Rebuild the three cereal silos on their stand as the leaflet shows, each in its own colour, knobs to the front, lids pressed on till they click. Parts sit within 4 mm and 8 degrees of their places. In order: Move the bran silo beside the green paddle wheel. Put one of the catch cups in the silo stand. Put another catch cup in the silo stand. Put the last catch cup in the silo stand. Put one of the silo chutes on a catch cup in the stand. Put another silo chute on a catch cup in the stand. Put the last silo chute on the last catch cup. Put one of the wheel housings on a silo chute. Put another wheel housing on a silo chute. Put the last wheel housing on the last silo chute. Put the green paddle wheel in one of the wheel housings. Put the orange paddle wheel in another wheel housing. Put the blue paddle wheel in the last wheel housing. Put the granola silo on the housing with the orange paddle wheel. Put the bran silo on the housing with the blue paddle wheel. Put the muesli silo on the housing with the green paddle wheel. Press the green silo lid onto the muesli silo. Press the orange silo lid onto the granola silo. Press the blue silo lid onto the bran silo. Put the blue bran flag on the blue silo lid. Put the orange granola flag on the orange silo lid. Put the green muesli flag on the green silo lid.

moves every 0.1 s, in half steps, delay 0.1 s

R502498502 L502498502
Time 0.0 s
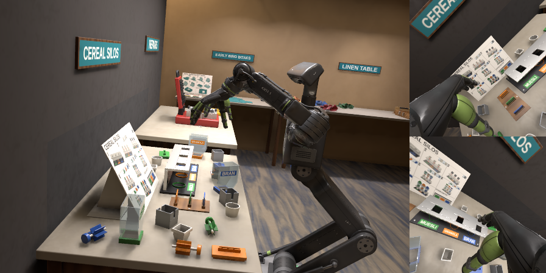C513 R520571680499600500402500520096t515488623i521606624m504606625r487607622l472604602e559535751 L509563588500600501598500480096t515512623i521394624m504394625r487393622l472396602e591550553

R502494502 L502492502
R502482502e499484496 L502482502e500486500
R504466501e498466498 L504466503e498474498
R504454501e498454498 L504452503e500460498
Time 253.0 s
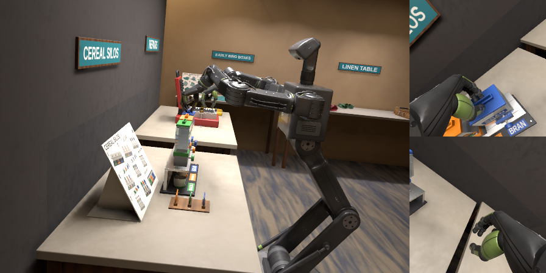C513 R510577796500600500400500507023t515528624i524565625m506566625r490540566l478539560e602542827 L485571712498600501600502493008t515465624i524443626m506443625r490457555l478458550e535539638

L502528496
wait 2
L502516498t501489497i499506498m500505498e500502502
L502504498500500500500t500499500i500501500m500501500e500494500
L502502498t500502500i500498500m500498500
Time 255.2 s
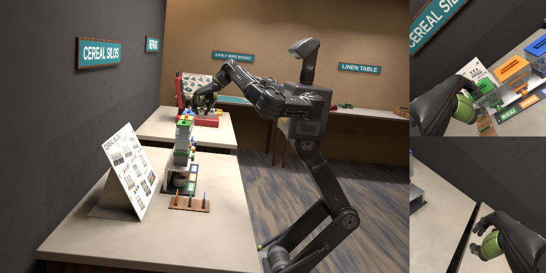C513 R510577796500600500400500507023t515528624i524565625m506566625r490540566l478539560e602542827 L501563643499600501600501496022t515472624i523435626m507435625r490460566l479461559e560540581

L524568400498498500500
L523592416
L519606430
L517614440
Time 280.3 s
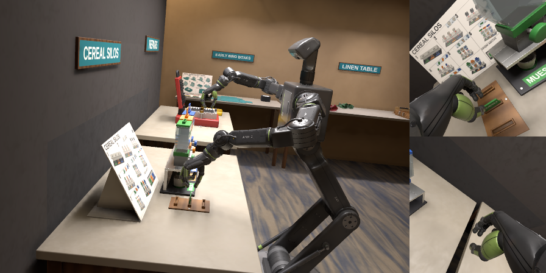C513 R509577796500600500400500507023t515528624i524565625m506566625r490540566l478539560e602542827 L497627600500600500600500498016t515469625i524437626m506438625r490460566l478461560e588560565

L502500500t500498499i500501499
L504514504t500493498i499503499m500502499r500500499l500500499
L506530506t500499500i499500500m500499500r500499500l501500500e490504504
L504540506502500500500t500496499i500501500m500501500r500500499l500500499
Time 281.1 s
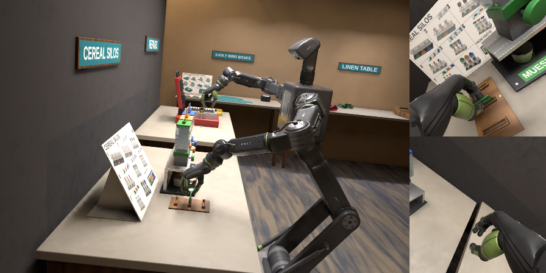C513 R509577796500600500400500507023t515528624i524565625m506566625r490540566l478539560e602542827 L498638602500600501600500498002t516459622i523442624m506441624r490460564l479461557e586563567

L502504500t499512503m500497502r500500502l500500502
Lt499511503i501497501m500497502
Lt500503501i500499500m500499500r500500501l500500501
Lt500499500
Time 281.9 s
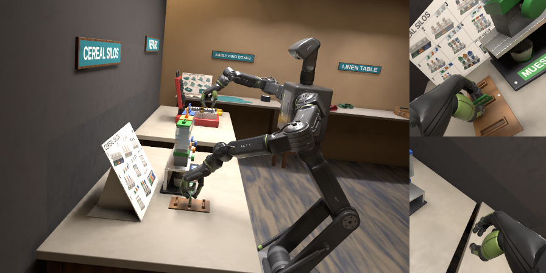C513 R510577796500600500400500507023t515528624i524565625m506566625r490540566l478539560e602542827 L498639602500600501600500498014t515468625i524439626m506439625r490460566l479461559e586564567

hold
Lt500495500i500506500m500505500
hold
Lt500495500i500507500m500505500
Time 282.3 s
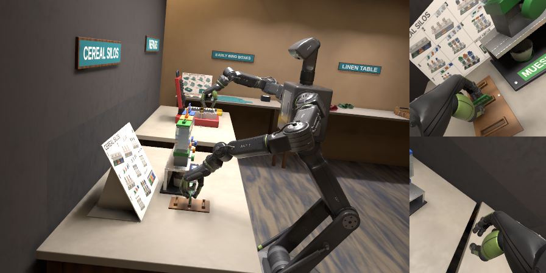C513 R510577796500600500400500507023t515528624i524565625m506566625r490540566l478539560e602542827 L498639602500600501600500498011t515466625i524441626m506440625r490460566l479461559e586564567

Lt500495500i500506500m500505500
Lt500495500i499502499m500505500
L502490500t500497499i499504499m500501500
L504478500t501491497i498506498m500502498r500500499l500500499
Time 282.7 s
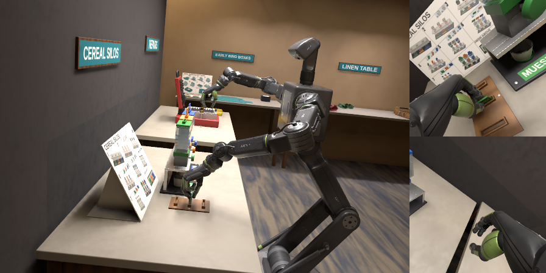C513 R510577796500600500400500507023t515528624i524565625m506566625r490540566l478539560e602542827 L498639602500600501600500498001t515463625i525446627m506446626r490460566l479461559e586564567

L506456504t502485494i499507497m500504497r500500497l500500497
L512432512t502483493i498507497m500505497l501500497
L522408522i499505498r500500497
L531392533t503485495m499506497r500500497l501499498
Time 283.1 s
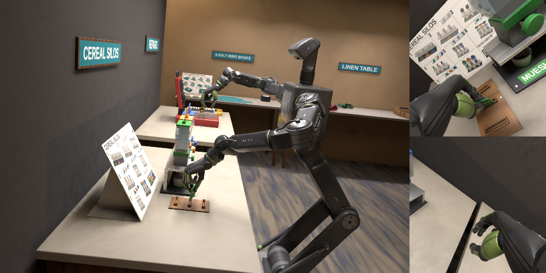C513 R509577795500600500400500507023t515528624i524565625m506566625r490540566l478539560e602542827 L499630603499600501600501498000t514462625i524450625m507446625r491460563l479461557e588560565

L531384541i499503498l500500498
L527380546i499503498r500500497l500500498
L519378548i499503498l500500498
L511378548i499503498r499499497l500499498
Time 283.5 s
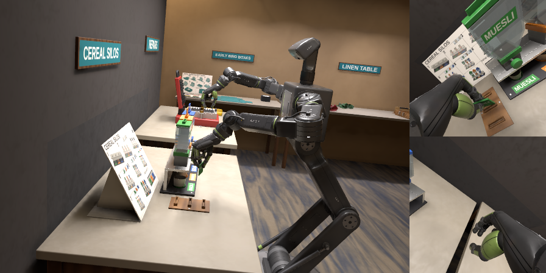C513 R510577796500600500400500507023t515528624i524565625m506566625r490540566l478539560e602542827 L505609610499600500600501498000t514462624i524450625m506446625r491460560l479460555e591554563

L501380550e456480513
L491380552e436476523
L479384556i499503498r500499499l500499499
L471394563
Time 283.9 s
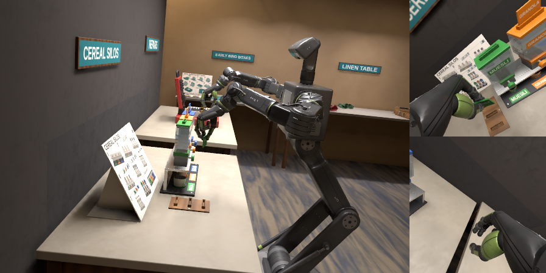C513 R509577795500600500400500507023t515528624i524565625m506566625r490540566l478539560e602542827 L506580622499600500600501497000t514462624i523450625m506446625r490459557l478459552e582549566

L455404565
L441422565t504484494r500498499
L431454561
L431486553500500500500
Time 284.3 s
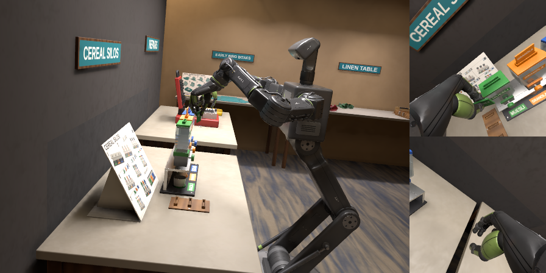C513 R509577796500600500400500507023t515528624i524565625m506566625r490540566l478539560e602542827 L496559636500600500600500497000t514462624i523450625m506446625r490458556l478458551e562544579

L449508535
L470516519
L488512504
hold
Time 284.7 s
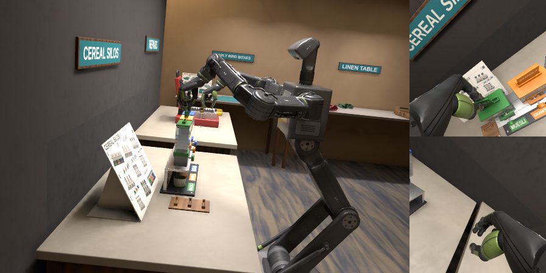C513 R509577796500600500400500507023t515528624i524565625m506566625r490540566l478539560e602542827 L484559645501600499600499497000t514462624i523450625m506446625r490457556l478458551e553543589

hold
hold
hold
hold
hold
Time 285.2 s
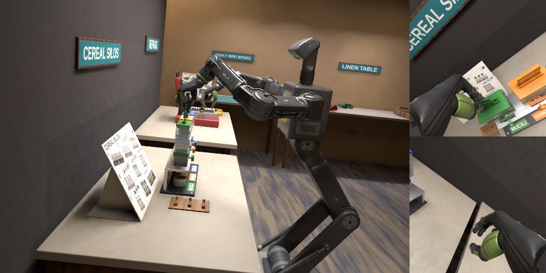C513 R509577796500600500400500507023t515528624i524565625m506566625r490540566l478539560e602542827 L484560645500600500600500497000t514462624i523450625m506446625r490457556l478458551e552543589

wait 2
L502500496510498500500e506502492
Re498500500 L500500496520498498500
L500500496524500498500e512514484
L502504498524502498500
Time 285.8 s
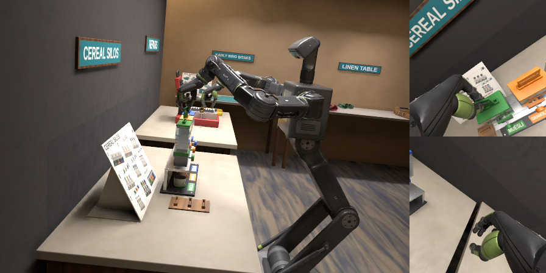C513 R509577796500600500400500508023t515528624i524565625m506566625r490540566l478539560e602542827 L483560645501600507600500498000t514462624i523450625m506446625r490457556l478458551e554544587

L500498498526500500500
L500502498526500498500
L500502498526500498500
L500502496526500498500
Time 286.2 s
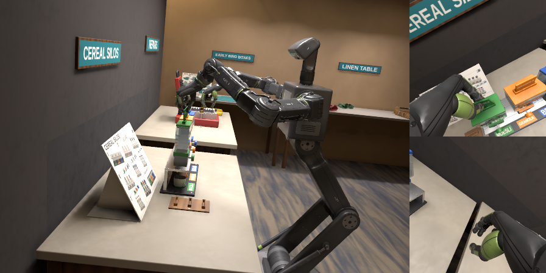C513 R510577796500600500400500507023t515528624i524565625m506566625r490540566l478539560e602542827 L483561646503597526600498497000t514462624i523450625m506446625r490457556l478458551e557548584

L500502498524500498500
L502502498522500498500
L502506498514500500500
L502510500
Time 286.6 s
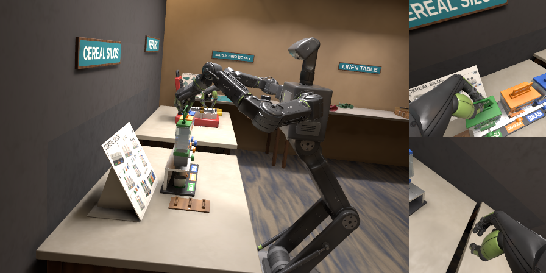C513 R510577796500600500400500507023t515528624i524565625m506566625r490540566l478539560e602542827 L483561646505590543600497496000t514462624i523450626m506446625r490457556l478458551e560552581

L504514500
L502518500
L502516498
L502514496
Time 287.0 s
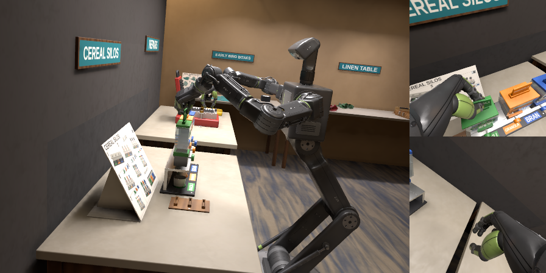C513 R510577796500600500400500507023t515528624i524565625m506566625r490540566l478539560e602542827 L483563647504589545600497496000t515462624i524449626m506446625r490457556l478458551e561554581

L502512496
hold
hold
L504492498
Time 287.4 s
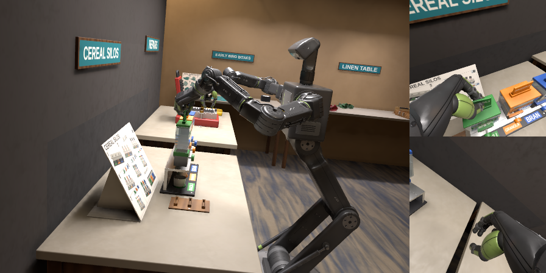C513 R509577796500600500400500507023t515528624i524565625m506566625r490540566l478539560e602542827 L483565646504589545600497496000t515462624i524449626m506446625r490457556l478458551e561554580

L502480498500500500500
L500470498
L502470500e490480506
L504478500498500500500
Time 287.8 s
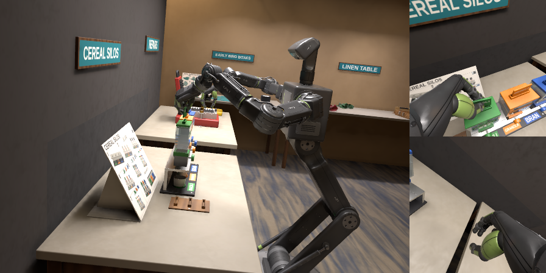C513 R509577796500600500400500507023t515528624i524565625m506566625r490540566l478539560e602542827 L483561646504589545600497496000t515462624i524449626m506446625r490457556l478458551e560553581

Li499503499l500500499
hold
hold
L500506502508498500500
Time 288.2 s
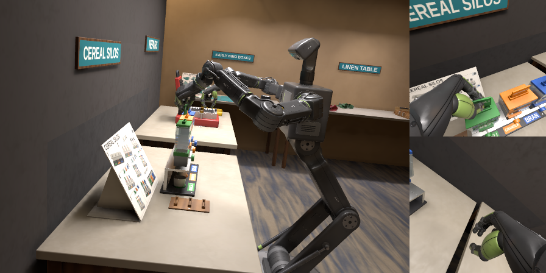C513 R510577796500600500400500507023t515528624i524565625m506566625r490540566l478539560e602543827 L483559646504590544600497496000t515462624i523449626m506446625r490457556l478458551e560551581

L500514504516498502500
L500518504520498504500
L502518504522498504500
L502518506520498502500
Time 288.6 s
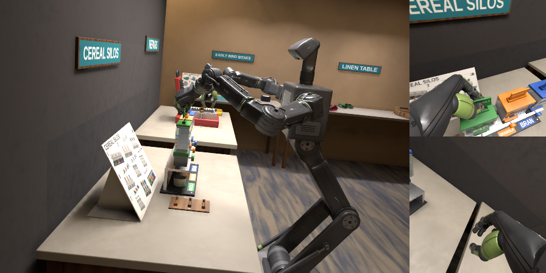C513 R509577796500600500400500507023t515528624i524565625m506566625r490540566l478539560e602543827 L482562647503585553600498498000t515462624i523449626m506446625r490457556l478458551e562554580

L500516504518498502500
L500512504512498502500
L502512502
L502514500t501485495i499505498
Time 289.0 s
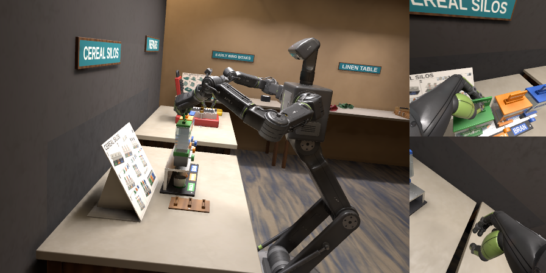C513 R510577796500600500400500507023t515528624i524565625m506566625r490540566l478539560e602543827 L482565649501577563600500499000t516461624i524448626m506446625r490457556l478458551e565559578

L502520498
L502522498
L502518498
L502508498
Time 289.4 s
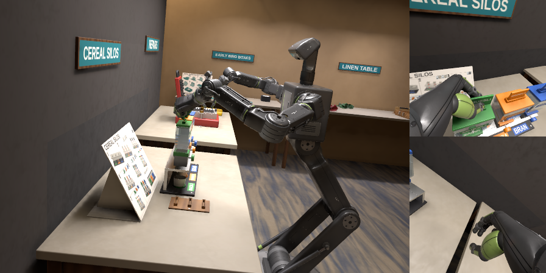C513 R510577796500600500400500507023t515528624i524565625m506566625r490540566l478539560e602543827 L482568649501577563600500499000t516462624i524449626m506447625r490457556l478458551e566560578

hold
hold
L502502500t500492498i500502500m500503499
L498500500t501500500i500499500m500501500
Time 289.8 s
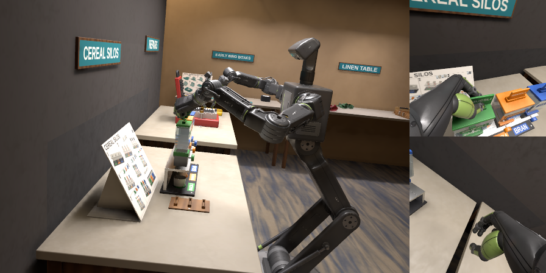C513 R510577796500600500400500507023t515528624i524565625m506566625r490540566l478539560e602543827 L482568649501577564600500499000t516462624i524449626m506447625r490457556l478458551e566560577

L500500500500500500500t500502500i500498501m500498500
Lt500504500i501492502m500495500
Lt500509499i500486500m500488500r500501502l500501501
L502494498t500521499i499477499m500479500r500503504l501502505
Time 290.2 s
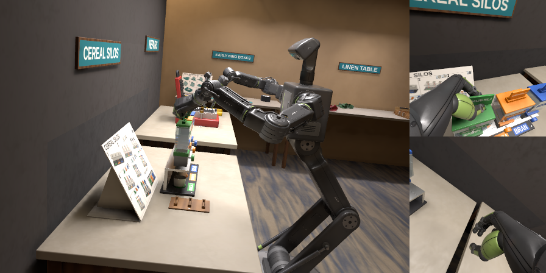C513 R509577796500600500400500507023t515528624i524565625m506566625r490540566l478539560e602543827 L482569649501577564600500499007t516466625i524445627m506443625r490457556l478459551e566560578

L502486498t500529500i500469498m500470501r500501505l501501504
L502476498t499534500i500465499m500467501r500501503l501502504
L504456494t500526499i500470498m500470500r500500502l500501504
L508434486t500516498m500482499r500500502l500500504
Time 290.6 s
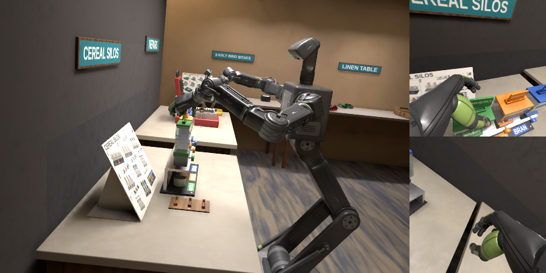C513 R510577796500600500400500507023t515528624i524565625m506566625r490540566l478539560e602543827 L482565649501577563600500499081t515502625i524406626m506406626r490459561l479461556e565559578

L514414472t500507498r500500502
L521400460r500500502
L527390450r500500502e504452492
L527388444r500500502e506448492
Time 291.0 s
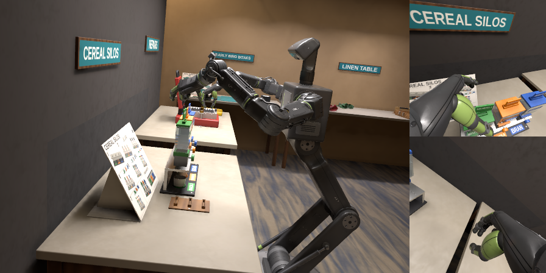C513 R509577796500600500400500507023t515528624i524565625m506566625r490540566l478539560e602543827 L485546643501577563600500499096t515512623i524394624m506394625r490459564l478461559e564553577

L527390444
L525400450r500501501
L519426464r500501501
L514452478
